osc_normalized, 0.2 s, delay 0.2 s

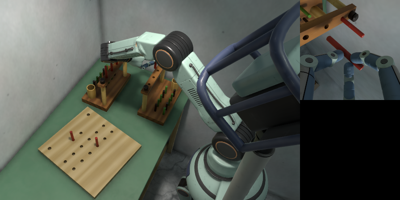R 430 -306 298, -52 -71 -47, -22 -42 88, 13, tips 0 -21 146, 10 4 143, -10 4 143. Camera 98 601 1207, 21 -58 -78, -90 -42 7

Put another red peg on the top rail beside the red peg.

[-0.004, -0.012, -0.049, 0.001, 0.002, -0.005, 1.00, 0.000, 0.000, 0.000, 0.000, 0.000, 0.000, 0.000, 0.000, 0.000]
